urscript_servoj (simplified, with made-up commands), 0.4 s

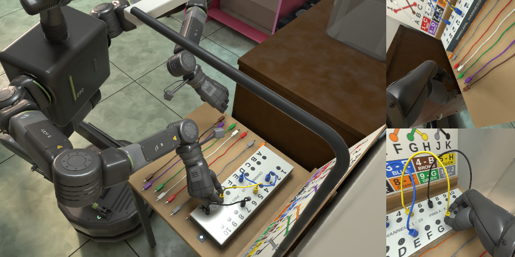R joints 109 25 -112 97 51 -87 159, 627 -140 69, 49 18 -85, 35 -94 0, 3, tips 16 35 124, 16 61 126, 7 45 62, -10 43 56, -22 41 51. L joints 115 39 -110 123 50 -80 62, 506 163 88, 13 41 -90, -94 33 1, 8, tips 15 -30 124, 15 -64 125, 7 -43 74, -10 -40 66, -21 -39 60. Torso joints 176. Base. Camera 714 -543 900, -24 57 -79, 92 39 0
right: servoj([1.9018, 0.4317, -1.9588, 1.6918, 0.8901, -1.5214, 2.7775])
right: rq_move(247)
right: set_thumb([0.016, 0.035, 0.124])
right: set_index([0.016, 0.061, 0.126])
right: set_middle([0.007, 0.045, 0.062])
right: set_ring([-0.010, 0.043, 0.056])
right: set_little([-0.022, 0.041, 0.051])
left: servoj([2.0083, 0.6892, -1.9160, 2.1439, 0.8807, -1.4010, 1.0902])
left: rq_move(232)
left: set_thumb([0.015, -0.030, 0.124])
left: set_index([0.015, -0.064, 0.125])
left: set_middle([0.007, -0.043, 0.074])
left: set_ring([-0.010, -0.040, 0.066])
left: set_little([-0.021, -0.039, 0.060])
set_torso([0.176])
set_base([0.000, 0.000, 0.0000])

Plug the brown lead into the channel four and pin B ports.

right: servoj([1.9553, 0.4523, -1.9251, 1.7584, 0.9353, -1.5740, 2.7635])
right: rq_move(233)
right: set_thumb([0.015, 0.031, 0.124])
right: set_index([0.015, 0.065, 0.125])
right: set_middle([0.007, 0.044, 0.069])
right: set_ring([-0.010, 0.041, 0.061])
right: set_little([-0.021, 0.039, 0.056])
left: servoj([1.9871, 0.5409, -2.0322, 2.1307, 0.7415, -1.5717, 1.0743])
left: set_middle([0.006, -0.043, 0.074])
left: set_little([-0.021, -0.039, 0.059])
set_torso([0.177])
set_base([0.000, 0.000, -0.0002])
